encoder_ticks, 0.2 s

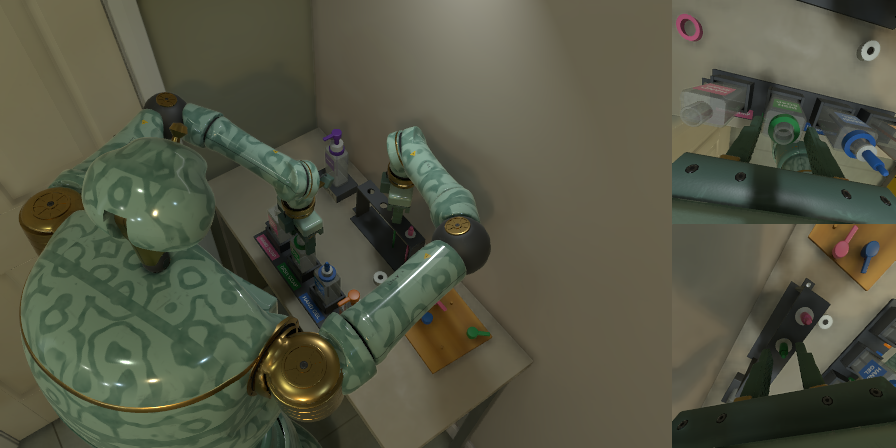R joints 100 22 -110 73 -106 87 -87, 558 -138 981, 0 1 -100, -93 -36 -1, 31. L joints 89 15 -101 103 110 -95 94, 396 15 952, 0 0 -100, -40 -92 0, 55. Torso joints 374. Base. Camera -161 -427 2025, 48 31 -82, 53 -85 -1
3180,2295,797,2879,844,3037,1054,31,3066,2224,904,3217,3302,965,3114,55,374,0,0,2048

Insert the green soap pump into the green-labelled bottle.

3163,2292,795,2873,838,3019,1062,31,3066,2223,904,3217,3303,965,3114,55,374,0,0,2048
